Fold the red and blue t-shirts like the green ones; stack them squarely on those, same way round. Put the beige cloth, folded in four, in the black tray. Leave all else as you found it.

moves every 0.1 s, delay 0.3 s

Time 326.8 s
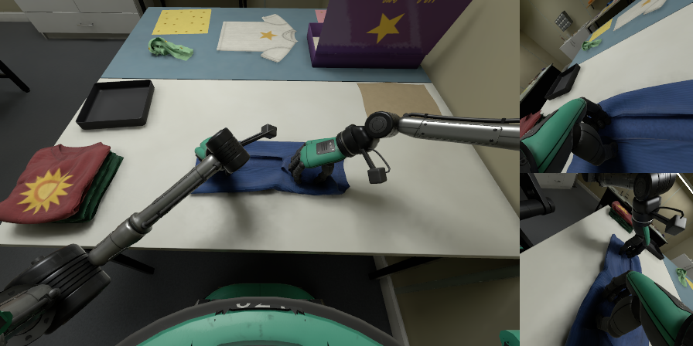C558 R529624322497600500401497511032t514523624i521570626m505570625r487571622l472572609e611539271 L474625333499600502551502414033t515479624i521430625m504430625r488429622l472427609e422594256 E500551

R496501496500506500500m499501501 L499501508500506500500
R496501496500506500500e500494501 L499501508501506500500t501498500
R495501496500507500500 L499501509501506500500
R495501496500507500500 L499501509500507500500t500498500
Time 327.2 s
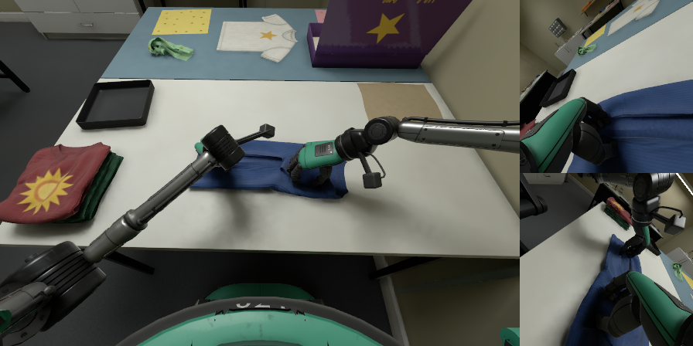C558 R528624320497600501402497519031t515524624i521570626m505570625r487571622l472572609e612538271 L473625336499600502544503410032t516477624i521430625m504430625r488429622l472427609e421593257 E500551

R495501495500507500500 L499501510500507500500
R495502495500507500500 L499501510500507500500
R494501495500507500500 L500501510501507500500t500499500
R494501496500508500500 L500501510501508500500
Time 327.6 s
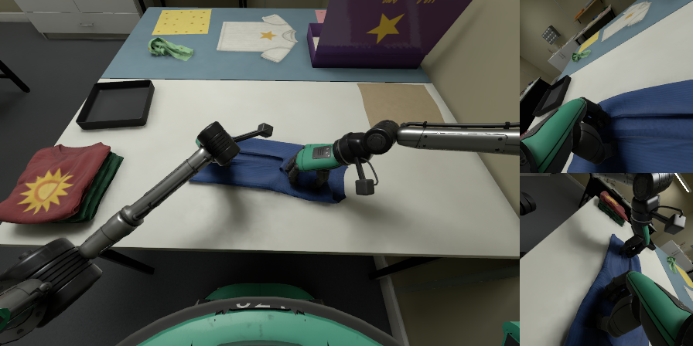C558 R527624319497600501404497528031t515524624i521570626m504570625r487571622l472572609e612536271 L473625340499600503535503407031t516476624i521430625m504430625r488429622l472427609e419592259 E500551

R494501495499508500500t500499500e499498502 L501501510500508500500
R493502495499508500500e499500502 L501501510500508500500
R493502495500508500500e499503501 L501501510500508500500
R493501496500508500500m501501500 L501501510500508500500t501500500
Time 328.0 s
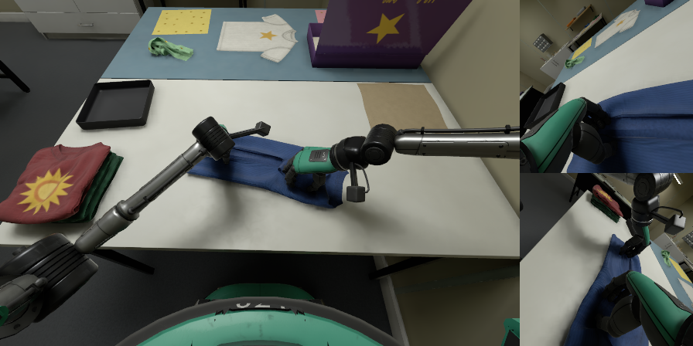C558 R525624317498600502407497536031t515524624i521570626m504570625r487571622l472572609e612536271 L474625343500600503527503404030t515476624i521430625m504430625r488429622l472427609e418591260 E500551

R493501496500508500500 L501501511501508500500
R493501496500509500500 L502500511501509500500
R492501496500509500500t501501501 L502501511501509500500
R492501497500509500500 L503501511500509500500
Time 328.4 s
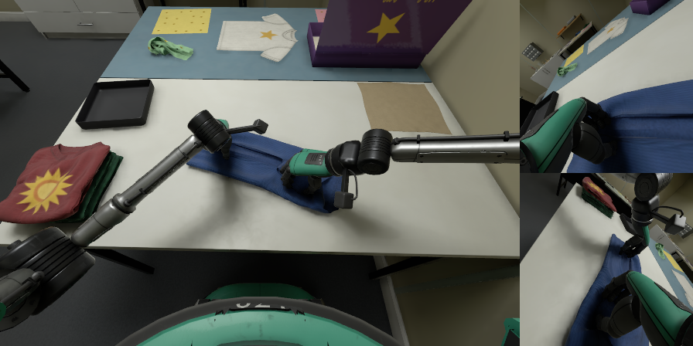C558 R522623315498600502411497546032t515523624i521570626m504570625r487571622l472572609e611536271 L474625347500600502516502401031t515476624i521430625m504430625r488429622l472427609e417589262 E500551

R491501497500509500500 L504500510500509500500
R491501497500510500500 L504501510500509500500e497493508
R491501497500510501500m499501501 L504501510501509500500
R491502497500509501500 L503500511501509500500t500499500
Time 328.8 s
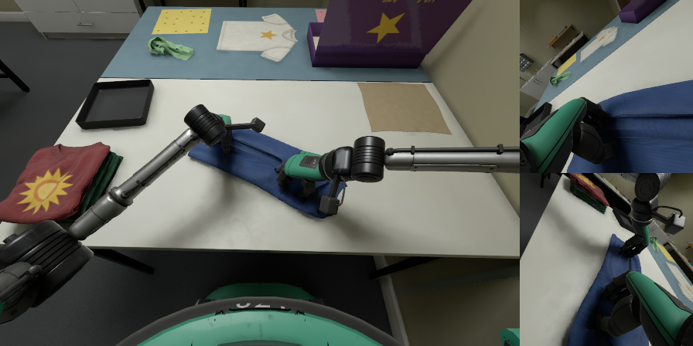C558 R519623314498600502418497558031t515523625i521570626m505570625r487571622l472572609e611541271 L475625352500600503503503400031t515476624i521430625m504430625r488429622l472427609e417587265 E500551

R491502497500509500500 L504500510500509500500
R491501497500509500500t502500499m500501500 L505501510500509500500
R490501498500510500500 L506501510500509500500
R490501499501510500500 L506500509500510500500
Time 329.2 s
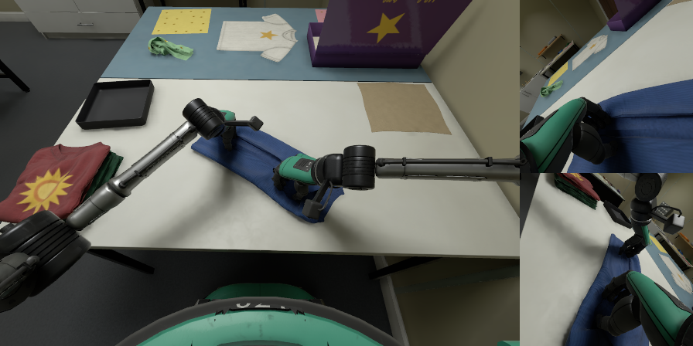C558 R515624313498600502426497568031t514524625i521570626m504570626r487571622l472572609e610546271 L477625356500600503490503401031t515476624i521430625m504430625r488429622l472427609e416584268 E500551

R490501499501510500500 L505501509501510500500
R491501499500509500500 L505501509501509500500
R490501499500509500500 L506500509500509499500
R490501499500509500500 L507500509500509499500t500500499
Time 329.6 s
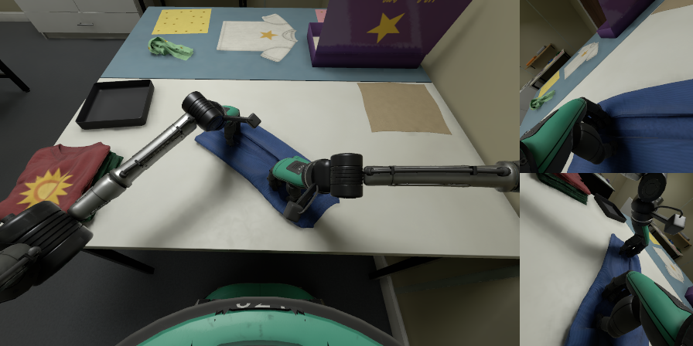C558 R512624312498600502435497576031t515524624i521570626m504570625r487571622l472572609e608549272 L479625359500600502479502402031t515476624i521430625m504430625r488429622l472427609e417583270 E500551

R490501499500509500500 L506501508500509500500t500500499
R490501500500509500500e488507509 L507501508501509500500t500501500
R490501500500510500500 L507500507501509500500t500500501
R490500500500510500500 L507500507500508499500
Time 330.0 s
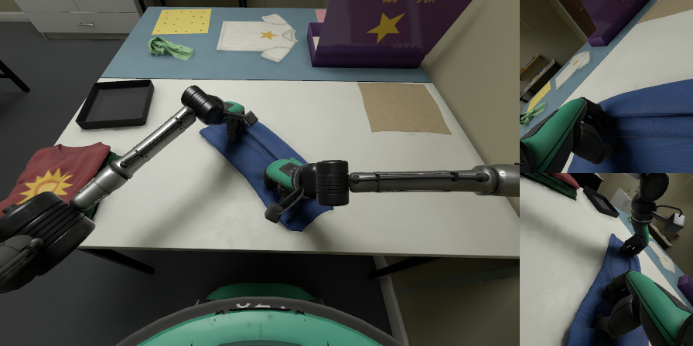C558 R508624312499600503445497583031t515524624i521570626m504570625r487571622l472572609e604553275 L481625362501600502466503406031t515476624i521430625m504430625r488429622l472427609e418581273 E500551

R490500500500509501500t500500501 L506500507500508499500
R490501501501509500500 L507500507500508500500
R490501501501509500500 L507500506501509500500t501498500
R491501502500508500500m501500500 L507500506501508500500
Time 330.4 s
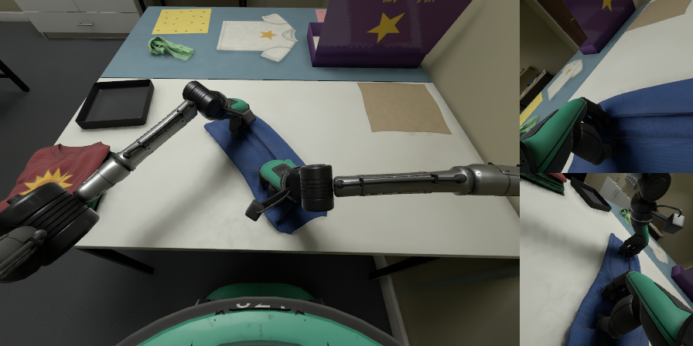C558 R505623311499600502456497590031t516524624i521570626m504570625r487571622l472572609e599556278 L484625365501600503455503411032t515477625i521430625m504430625r488429622l472427609e420579276 E500551

R491501502500508500500t501500500 L507501505500508500500
R491501501500508500500 L507501505500508500500t500499499
R491501501500508500500 L507501505500508500500
R492501502500508500500 L507500504500507500500
